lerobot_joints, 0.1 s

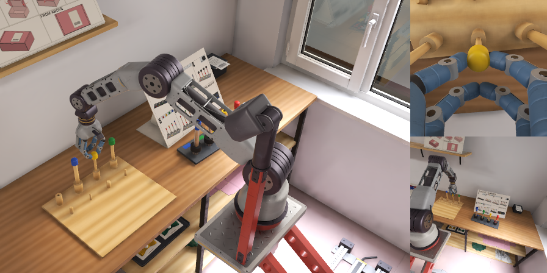R joints -12 58 72 0 51 -74, 929 141 146, -1 0 -100, 8 100 0, 18, tips 18 -17 146, 18 17 146, -18 6 142, -18 -5 142. Torso joints 474. Base. Camera -217 962 1425, 45 -61 -65, -77 -64 6
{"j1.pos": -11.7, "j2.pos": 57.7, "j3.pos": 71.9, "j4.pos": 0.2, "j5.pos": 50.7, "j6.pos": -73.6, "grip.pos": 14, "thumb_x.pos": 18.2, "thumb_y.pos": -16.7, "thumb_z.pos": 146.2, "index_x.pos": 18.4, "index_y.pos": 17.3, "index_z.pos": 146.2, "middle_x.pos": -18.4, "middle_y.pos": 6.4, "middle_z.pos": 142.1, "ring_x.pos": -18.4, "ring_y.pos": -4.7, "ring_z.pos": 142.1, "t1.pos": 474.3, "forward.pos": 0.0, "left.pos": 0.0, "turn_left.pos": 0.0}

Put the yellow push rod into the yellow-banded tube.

{"j1.pos": -11.7, "j2.pos": 56.5, "j3.pos": 72.0, "j4.pos": 0.2, "j5.pos": 51.8, "j6.pos": -73.6, "grip.pos": 3, "thumb_x.pos": 18.2, "thumb_y.pos": -0.9, "thumb_z.pos": 139.7, "index_x.pos": 18.4, "index_y.pos": -6.6, "index_z.pos": 135.6, "middle_x.pos": -18.4, "middle_y.pos": -4.4, "middle_z.pos": 136.9, "ring_x.pos": -18.4, "ring_y.pos": 6.4, "ring_z.pos": 136.6, "t1.pos": 474.3, "forward.pos": 0.0, "left.pos": -0.1, "turn_left.pos": 0.0}
